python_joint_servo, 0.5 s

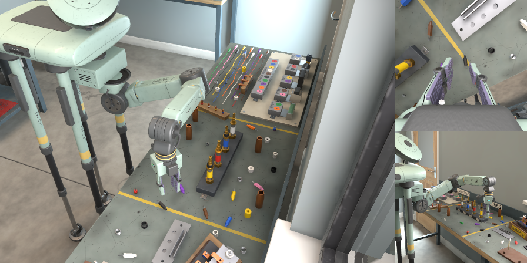R joints -11 111 80 94 68 99 130, 619 -317 973, 0 1 -100, -58 -81 -1, 36. Torso joints 602. Base. Camera 1010 -986 1854, -30 70 -64, 92 40 0
arm.servo_j([-0.199, 1.937, 1.394, 1.635, 1.190, 1.719, 2.264])
arm.gripper.move(0.036)
torso.move(0.602)
base.move(0.000, 0.000, 0.000)

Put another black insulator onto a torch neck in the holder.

arm.servo_j([0.023, 1.862, 1.494, 1.610, 1.279, 1.638, 2.279])
